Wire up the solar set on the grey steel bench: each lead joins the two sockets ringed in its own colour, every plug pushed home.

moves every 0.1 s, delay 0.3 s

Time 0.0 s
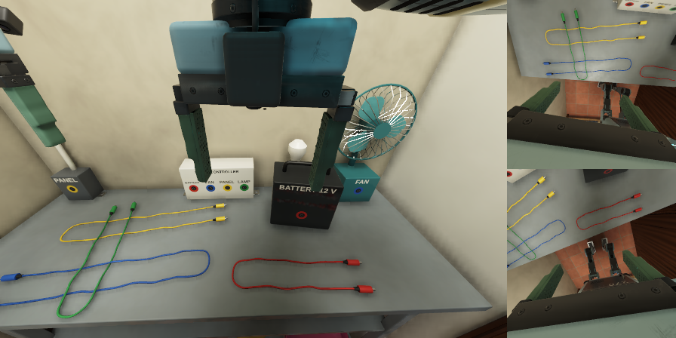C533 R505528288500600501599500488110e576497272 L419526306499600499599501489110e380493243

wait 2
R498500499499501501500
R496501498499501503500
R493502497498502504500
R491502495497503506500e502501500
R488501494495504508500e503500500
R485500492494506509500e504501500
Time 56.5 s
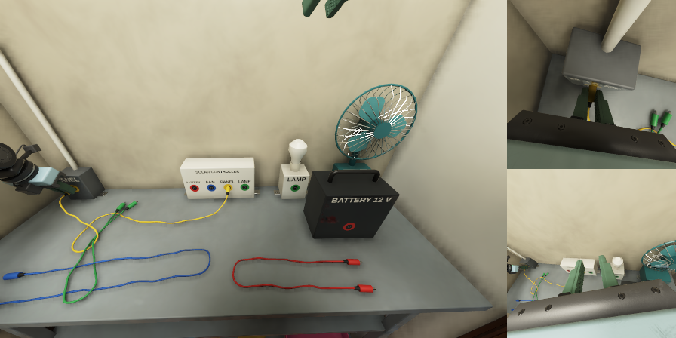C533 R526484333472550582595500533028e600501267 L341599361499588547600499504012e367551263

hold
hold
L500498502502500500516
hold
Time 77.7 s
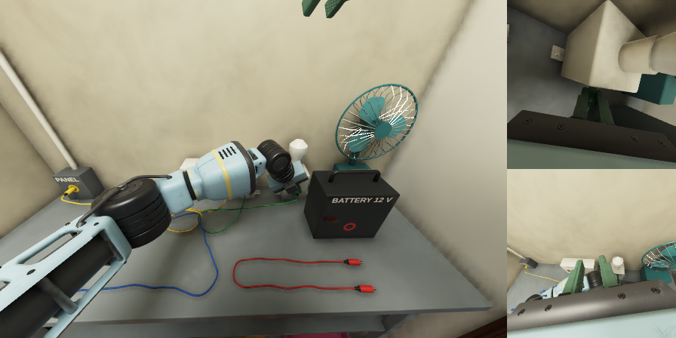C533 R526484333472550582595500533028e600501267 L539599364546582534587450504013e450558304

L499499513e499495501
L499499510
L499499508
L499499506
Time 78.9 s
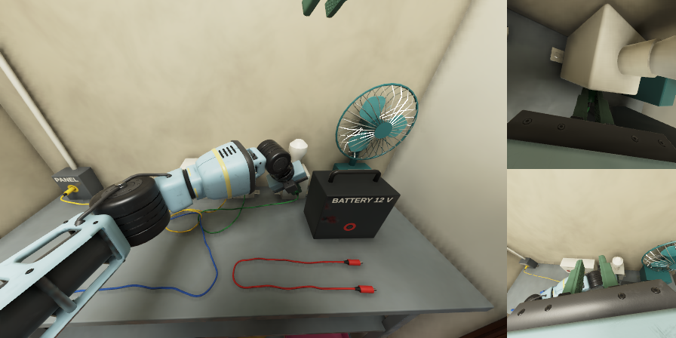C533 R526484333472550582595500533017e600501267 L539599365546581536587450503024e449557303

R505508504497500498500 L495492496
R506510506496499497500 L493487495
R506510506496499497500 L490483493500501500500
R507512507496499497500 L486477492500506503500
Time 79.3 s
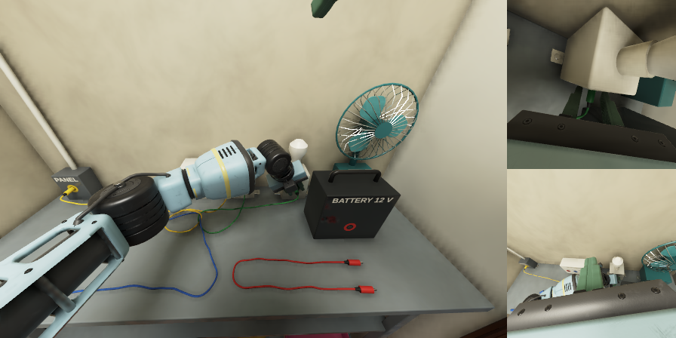C533 R526485334472551581595500533000e600502267 L538598364546581536587450503034e447556304

R508515509496498496500 L483472491501512507500
R509517511496498495500 L483469494503517509500
R510517512495498495500 L483469497505520510500
R509517512495498495500 L481465499506521511500e496474500
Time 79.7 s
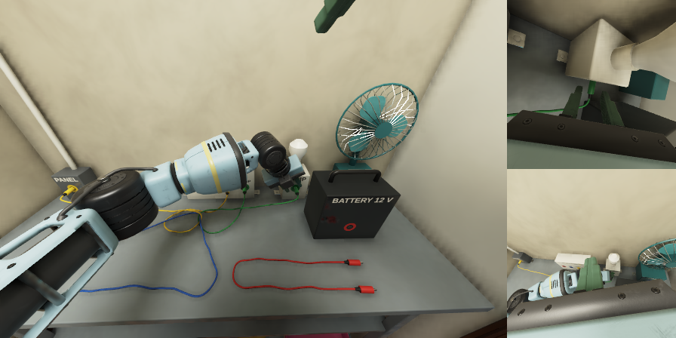C533 R529491337474557578594497534000e600504268 L533589361545582534588452498034e442551304

R509516512496498495500 L478460500506521511500e496473499
R508515511497498496500 L477457502507522509500e494473498
R507514511497498496500 L476459504508522508500
R506513510498497496500 L477464507509521508500
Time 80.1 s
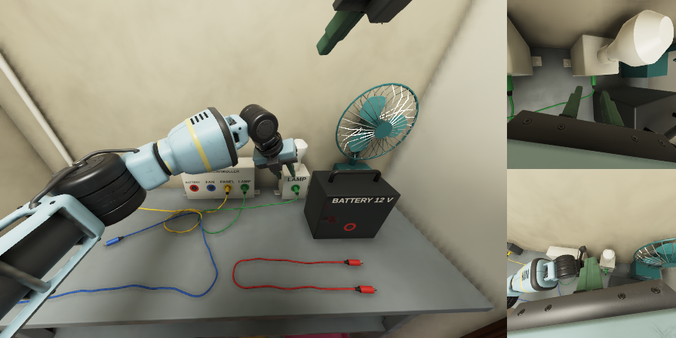C533 R533498342476564573592492537000e600507270 L525575360541587528589468469034e439541304

R505513509498497496500 L480472508509521507500
R505510508498498497500 L485480509508519506500
R504507506499499498500 L488488510507516504500
R503505505499499498500 L493494509506512502500
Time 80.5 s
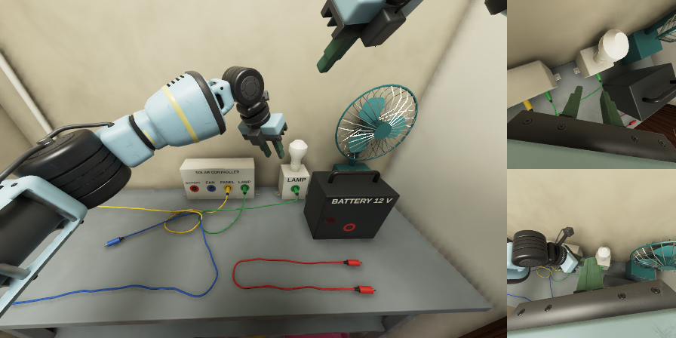C533 R536505347477568569590488541000e601510272 L515559362539589525577483439034e436534303

R503505504 L495497507504508501500
R501504503500500499500 L498499503502504501500
hold
hold
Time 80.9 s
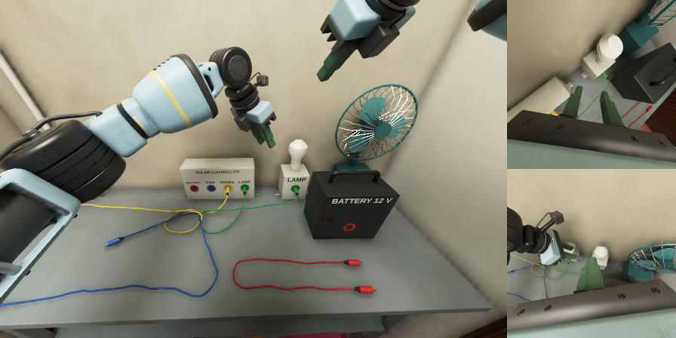C533 R538508350478571567589486543000e600511273 L511554366540588525563494422034e436532303

hold
hold
hold
R499500501
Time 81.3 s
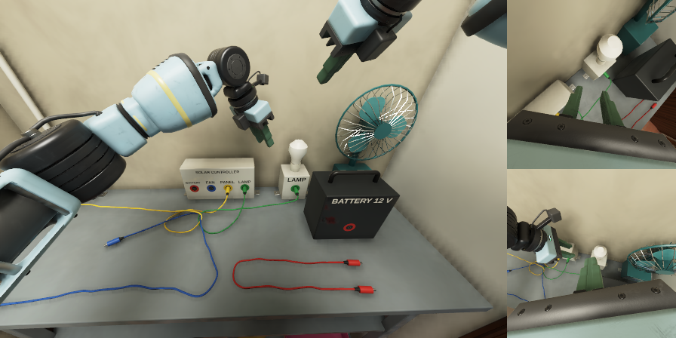C533 R538508350479571568589485543000e600511273 L511554366540588525561495421034e436532303

R499500502
hold
R500500501
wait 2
B499501498
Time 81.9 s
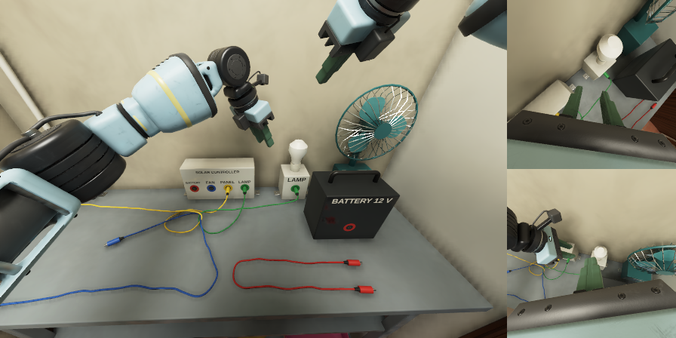C533 R538508351479571568589485543000e600511273 L511554366540588525561495421034e436532303

B497505489
R500500500 B495511475
B492518460
B489524448
B487529438
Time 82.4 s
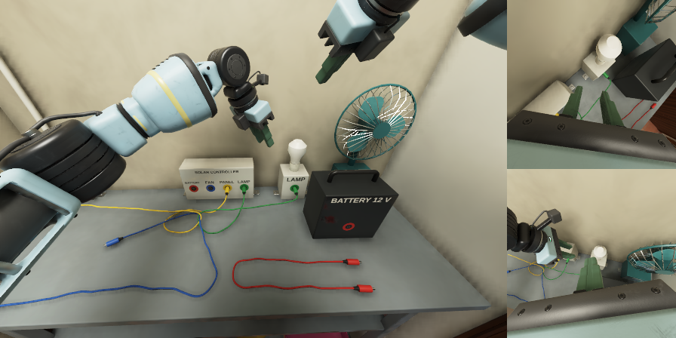C533 R538509351479571568589485543000e599511271 L510554366540588525561495421034e436532303

B486532431
B486533427
B486533427
B486532430
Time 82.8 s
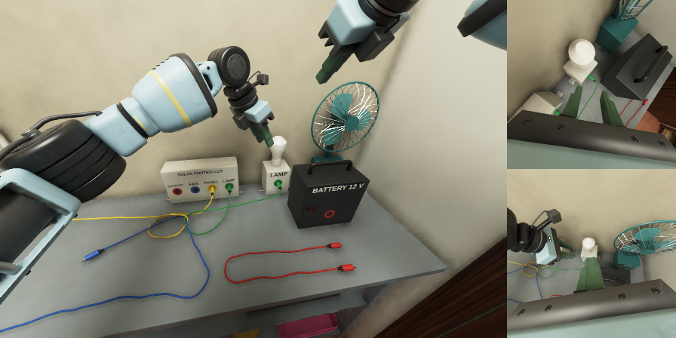C533 R538508351479570568589485543000e600511270 L511554366540588525561495421034e437532304

B487529436
B489524445
B492519457
B494513471
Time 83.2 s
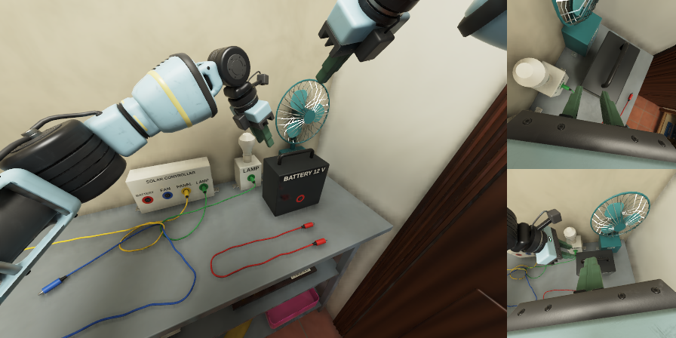C533 R538508351479570568589485543000e600511270 L511554366540588525561495421034e437532304

B497506485
hold
hold
hold
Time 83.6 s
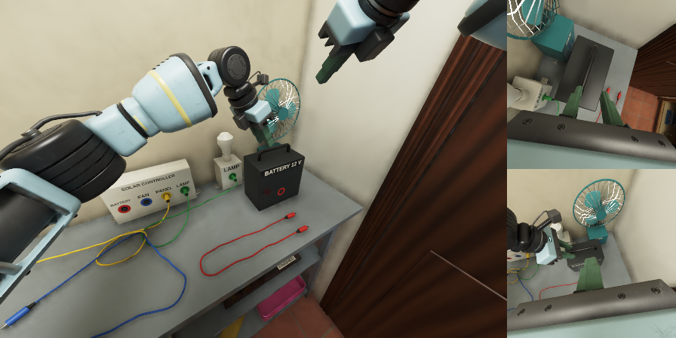C533 R538508351479570568589485543000e600511273 L511554366540588525561495421034e437532303

hold
hold
hold
hold
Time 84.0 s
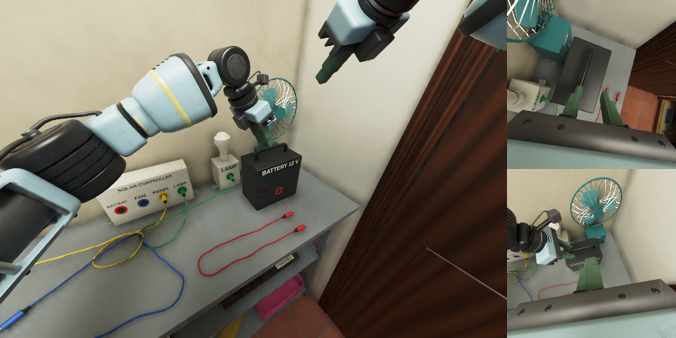C533 R538509351479571568589485543000e599511273 L511554366540588525561495421034e436532303

R504508507499498498500 L500500501500501500504
R507518514498496495500 L499500501
R511528523498493492500 L499501502501501501500
R513534528499491489500 L499501502501502501500
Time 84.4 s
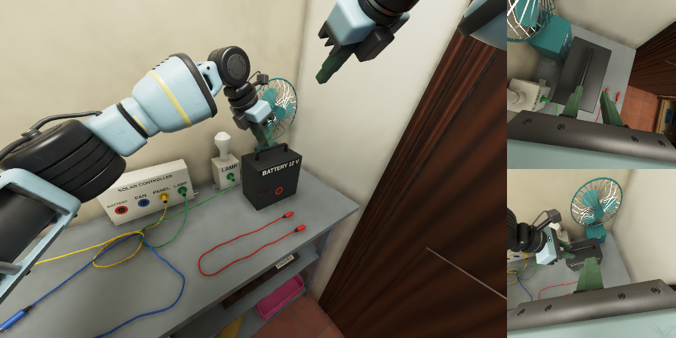C533 R538509351479571568589485543000e599512274 L511554366540588525561495421035e436532303

R514541532500489488500 L499500502
R513544533502486487500 L499500502501501500500
R513546534504484488500e501523508 L499501502501502501500
R511546532506483489500e503525507 L499502502
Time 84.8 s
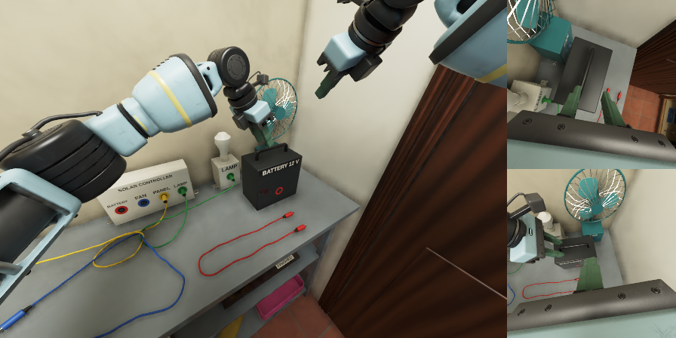C533 R543521361482575564581474553000e598519278 L510554367540588525559496420038e436532303

R509546529508482490500e506529505 L499501503500502500500
R507546526510481492500e509530503 L499502503501502500500
R505545522511481494500 L498503504501502501500
R503542518512480496500 L498502504501502501500
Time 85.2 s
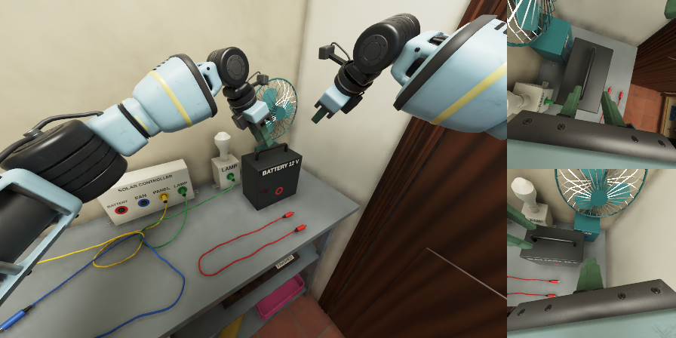C533 R548541376480574564560458568000e599530281 L510555368540588525558497418038e437532303

R501541514513480498500 L499501504
R499541511512480499500 L499502503501501500500
R496541508512480501500 L499502503501502500500
R494541505512480503500 L499501503
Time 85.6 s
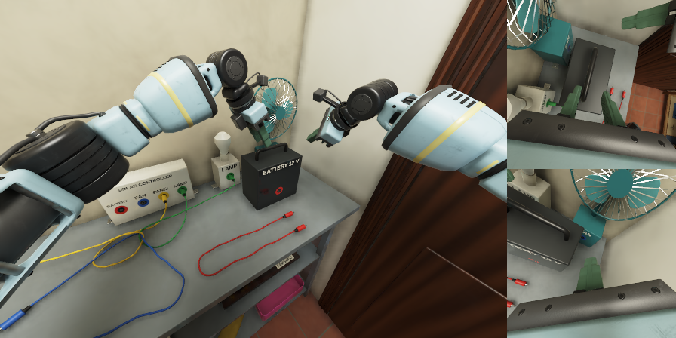C533 R550560385467565568535442573000e603544281 L509555369540588525555499416038e438533303

R493541503511481504500 L500501502
R492538502510482504500e487535501 L500501502
R490532503508486504500e483526503 L499502502
R490524505505490503500 L499502502
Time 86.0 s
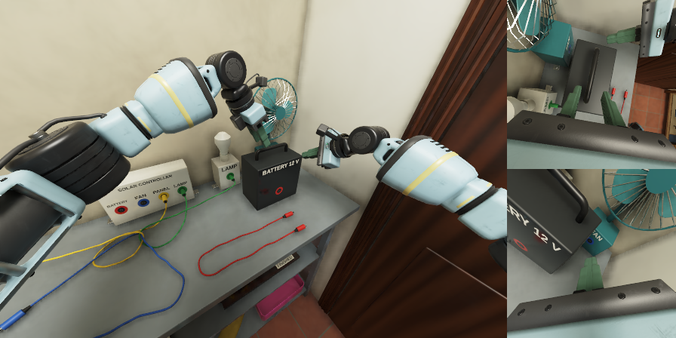C533 R548578388446553566516430569000e603561280 L509556371540588525553499415038e438533303

R492517505503494502500 L499502501500500501500
R494510505 L500500501
R497505503 L500500501
hold
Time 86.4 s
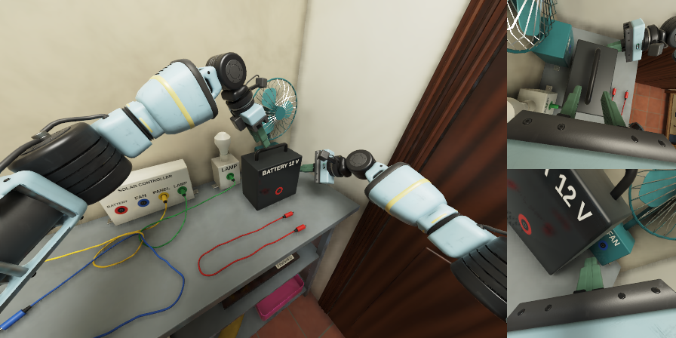C533 R544591389432544559507424565000e595570282 L508557371540588525554499416038e438533303

hold
hold
hold
R497501501 L502506501
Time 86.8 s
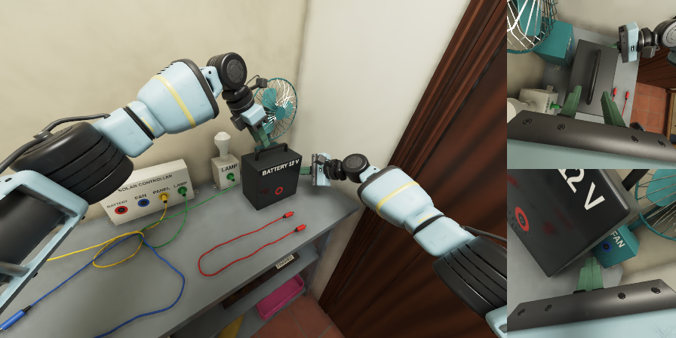C533 R543593390431543559507424564000e593570282 L508557372540588525553500415038e439533303

R493502502 L505511503
R491503503 L507515504501501500500
R492503503 L507516505
R493503503 L506515504
R493502502501499500500 L506512503
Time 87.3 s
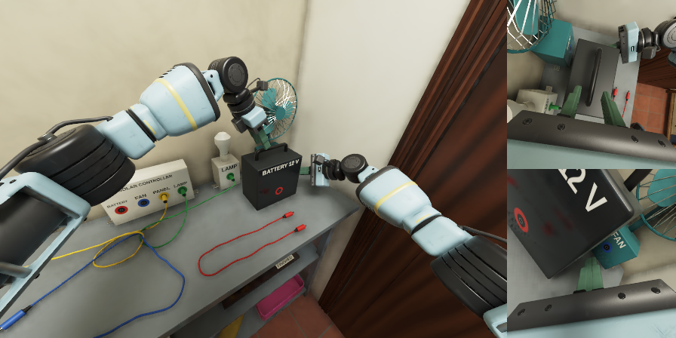C533 R541594391431543559507424564000e591570283 L509560373540588525553500415038e440535303

R494502501 L504508502
R494502501 L502506502
R494502500
R494502500 L500501501
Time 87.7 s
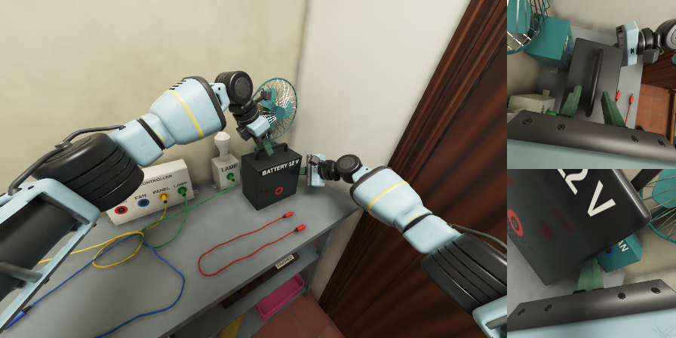C533 R539594392431543559507423564000e588571284 L512566374540588525553500415038e442538304

hold
hold
hold
hold
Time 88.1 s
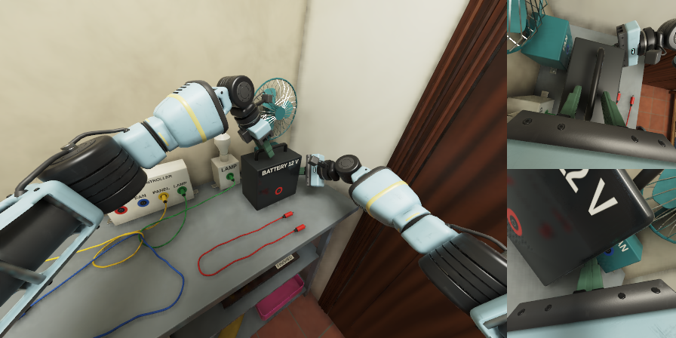C533 R539595392431543559507423563000e588571284 L512567374540588525553501415038e442538304

hold
L498501501
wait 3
R493502499 L499500500500500499462
R492502499
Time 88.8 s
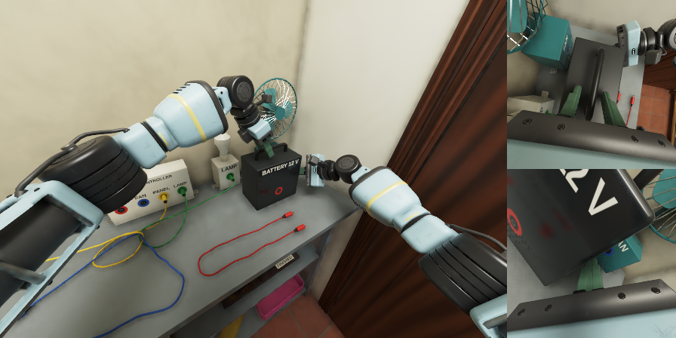C533 R539595392431543559507423563000e588571284 L512567375540588525553501415038e442538304

R491502498 L499500501
R490502497
R488502496499499500500
R487502495
R486502495 L499498502
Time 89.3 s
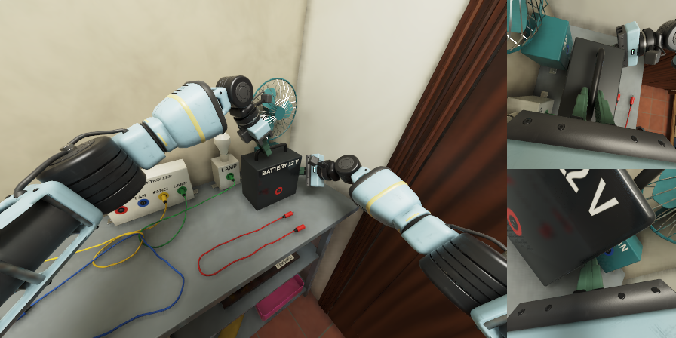C533 R539595392432543560507423563000e588571284 L512567374540588525553500415012e442539304

R484502494 L499496502
R483502493 L499494502
R481502492 L499491502
R480502491 L499489502
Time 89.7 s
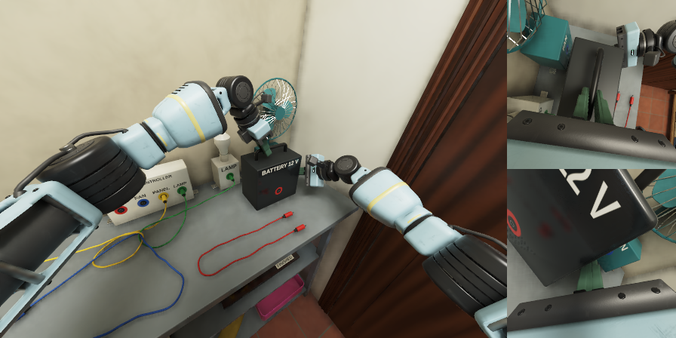C533 R539595392433543561507423563000e590571283 L512567374540588525553500415012e441539304

R479502490 L499487502501500500500
L499486502
hold
hold
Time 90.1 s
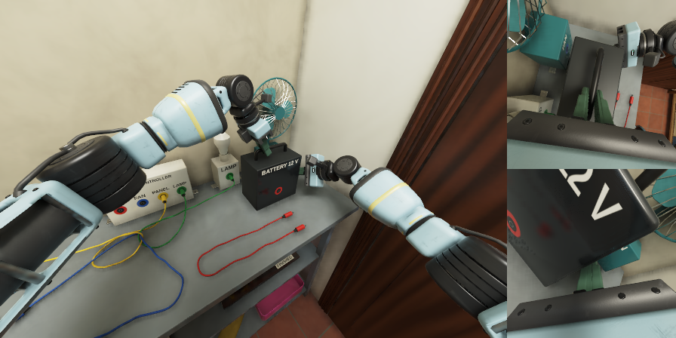C533 R539594392434543562508422562000e591571282 L512567374540589524553499415012e442538303

R477502490 L498486501
R475502489498493502500 L497485500
R473502488498492502500 L496484498
R471502487 L494484497
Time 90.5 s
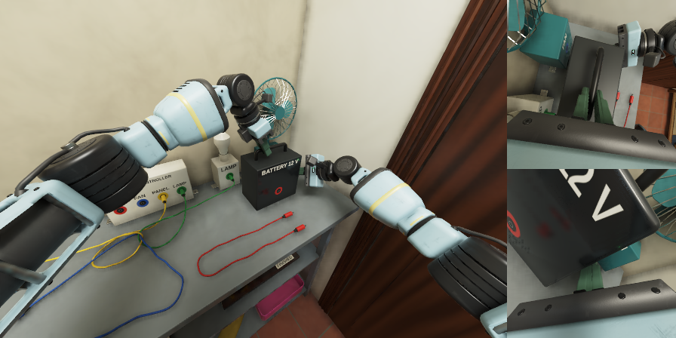C533 R539594392435543562508422562000e591571282 L512567374539589523553499415012e442538303

R469502485499493501500 L492484495
R466502484499492501500 L490483493
R464502483 L488483492
R463502482 L487484491
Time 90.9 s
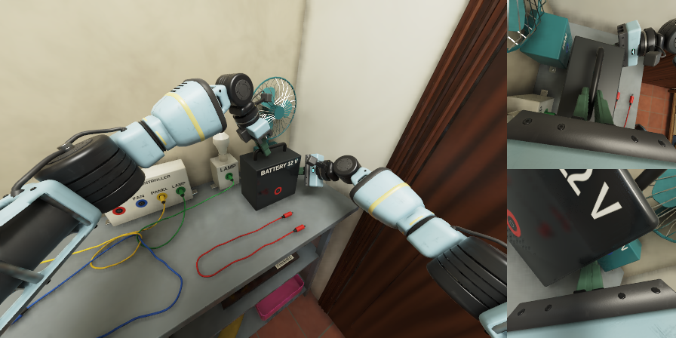C533 R537594391434543561507422562000e590571281 L511567373539589524553500415012e440538303

R462502481 L485484491e485493499
R461502479 L484484490
R459502479 L483485489
R457502479 L482485489
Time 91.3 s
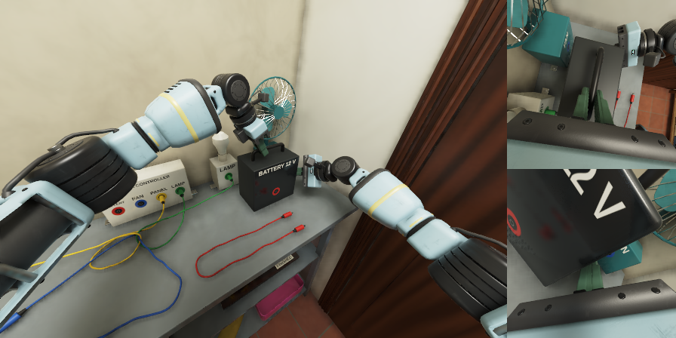C533 R535594390433542561507422562000e591572280 L509566371539589525553500415012e435538302

R456502478 L481486489
R456502477 L481486489
R456502477e492501503 L481487489
R455502477e492501503 L481487489
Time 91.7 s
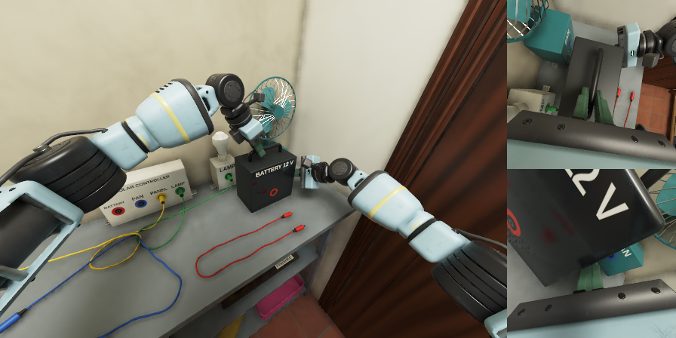C533 R533594388434542562508421561000e592572280 L506566370539588525553500415012e430538302

R455501477 L481487489
R454501477 L481487489
R454501477 L481488490
R453501476 L481488489
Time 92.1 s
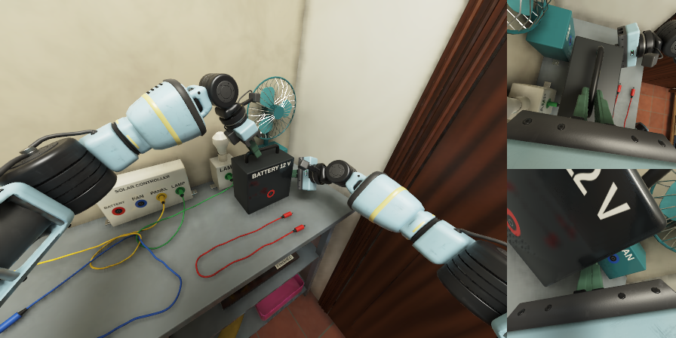C533 R530594387434542563508421561000e593571280 L503566368540588525553500415012e426539302

R453501476496491502500 L481488489
R453501476 L481488490
R454501476 L482488490
R454501477 L483488491
